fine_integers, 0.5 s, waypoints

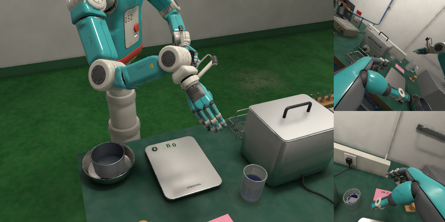R 466 -285 259, 55 20 -81, 48 -87 12, 60, tips 10 -4 82, 14 66 83, 3 66 83, -8 66 80, -18 65 70. L 257 34 220, -3 -100 -4, -99 2 14, 63, tips 10 8 81, 14 -69 82, 3 -70 83, -8 -70 80, -19 -69 68. Camera 579 -795 641, -35 74 -58, 91 42 0
46582,-28529,25936,-28394,-7848,-9551,5997,959,-399,8237,1405,6598,8282,288,6577,8317,-828,6587,8036,-1820,6501,6954,25685,3373,21994,12866,-11445,10679,6340,994,757,8135,1394,-6941,8211,261,-6972,8271,-830,-7025,8021,-1857,-6865,6761

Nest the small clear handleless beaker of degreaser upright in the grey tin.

54805,-25994,28313,-27633,-8614,-9875,6340,959,-749,8122,1407,6918,8173,287,6984,8217,-827,6914,8036,-1810,6784,6822,25681,3432,21962,12866,-11454,10677,6340,993,756,8135,1394,-6941,8211,261,-6972,8271,-831,-7025,8021,-1857,-6864,6761
